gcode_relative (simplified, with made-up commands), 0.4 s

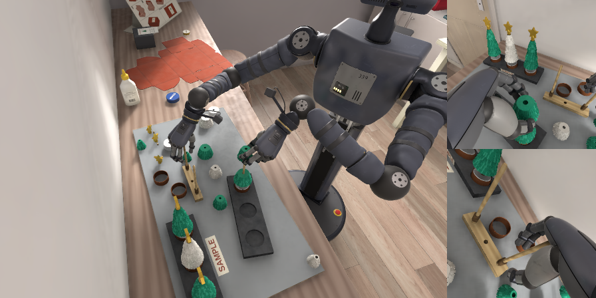R 606 -340 118, 2 0 -100, 100 8 2, 40, tips 15 17 124, 24 72 125, 6 73 125, -10 40 66, -21 39 60. L 519 -128 228, 19 -54 -82, -94 -33 0, 37, tips 15 -19 125, 24 -70 126, 6 -72 126, -10 -40 64, -22 -39 58. Base. Camera 986 184 883, -49 -43 -75, -67 74 1

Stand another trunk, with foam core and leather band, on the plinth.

T1 G91 G1 X0.0 Y0.0 Z0.0 A0.0 B0.0 C0.0 S25.5
T1 M100 (thumb) 0.1 5.7 0.0
T1 M100 (index) 0.0 -6.2 0.0
T1 M100 (middle) -0.2 -6.2 0.0
T2 G91 G1 X0.0 Y0.0 Z0.0 A0.0 B0.0 C0.0 S33.5
